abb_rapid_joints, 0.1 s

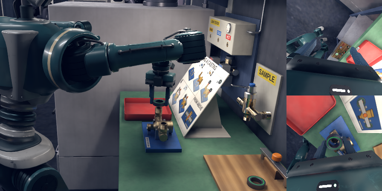R joints 104 48 -112 107 -84 77 -146, 445 -216 124, 0 0 -100, 37 -93 0, 51. L joints 93 49 -87 122 -85 94 -44, 370 170 174, -2 1 -100, 89 -46 -2, 110. Torso joints 435. Base. Camera -455 -892 545, 72 61 -33, 65 -76 3
T_ROB_R: MoveAbsJ [104.3,48.2,-111.6,106.9,-83.9,76.9,-145.6], vmax, fine, tool0;
T_ROB_R: g_MoveTo 51.5;
T_ROB_L: MoveAbsJ [92.9,48.8,-86.9,121.9,-84.8,94.3,-44.2], vmax, fine, tool0;
T_ROB_L: g_MoveTo 110.0;
Set_torso [435.4];
Set_base [0.0,0.0,0.0];

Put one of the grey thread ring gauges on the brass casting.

T_ROB_R: MoveAbsJ [103.0,48.1,-112.0,106.7,-84.9,76.0,-145.6], vmax, fine, tool0;
T_ROB_R: g_MoveTo 41.5;
